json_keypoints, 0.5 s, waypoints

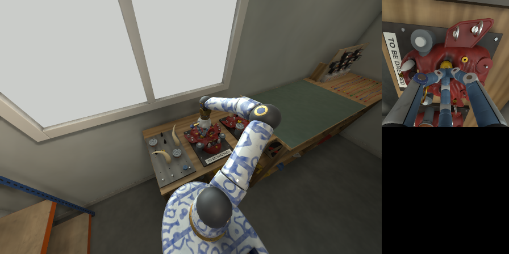R 466 -241 950, -3 1 -100, 88 -47 -3, 0, tips 0 -6 147, 6 4 146, -6 4 147. Base. Camera 9 113 1612, 60 -34 -72, -49 -87 0
{"arm": {"points": [469.5, -241.8, 1069.9, 457.5, -236.4, 950.2, 475.2, -245.7, 949.7], "thumb": [0.0, -5.9, 146.8], "index": [5.7, 3.7, 146.1], "middle": [-5.7, 3.7, 147.3]}, "base": [0.0, 0.0, 0.000]}

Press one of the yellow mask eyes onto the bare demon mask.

{"arm": {"points": [469.5, -242.7, 1070.4, 456.3, -236.9, 950.8, 475.7, -247.2, 950.1], "thumb": [0.0, 6.3, 140.6], "index": [-7.8, -5.1, 138.0], "middle": [9.7, -5.9, 137.3]}}
